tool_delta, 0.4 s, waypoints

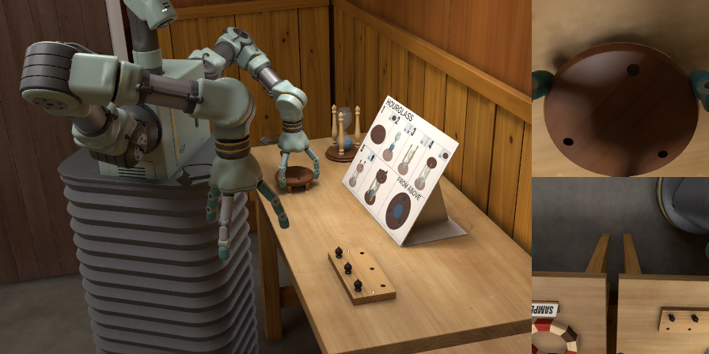R -82 590 1070, 0 100 0, 29 0 96, 142, tips 0 -82 147, 71 41 147, -71 41 147. L 38 873 1909, 0 100 0, -44 0 90, 115, tips 0 67 147, 57 -33 147, -56 -32 147. Base. Camera 1710, -2 42 91, 100 6 0

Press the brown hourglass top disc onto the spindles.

R500500500 L479507454500500509485t500478501i468518498m531518498 B500500500
